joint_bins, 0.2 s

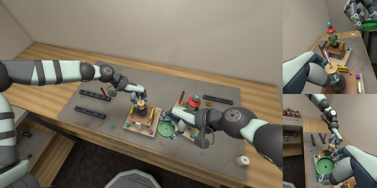R joints 141 57 52 125 27 -31 -36, 377 -91 242, -39 38 -84, 71 71 0, 34, tips 12 8 105, 12 71 106, 5 38 54, -8 35 48. L joints 130 28 33 102 -5 -32 -35, 471 35 172, -40 -34 -85, -64 77 0, 9, tips 14 -22 105, 13 -51 106, 6 -37 54, -8 -36 48. Torso joints 680. Base. Camera 220 -87 675, 50 23 -83, 32 -94 -7

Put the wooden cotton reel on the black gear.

128 128 128 128 128 128 128 58 128 128 128 128 128 128 128 128 128 128 128 128 123 127 126 128 126 132 124 0 128 128 128 128 128 128 128 128 128 128 128 128 128 128 128 128
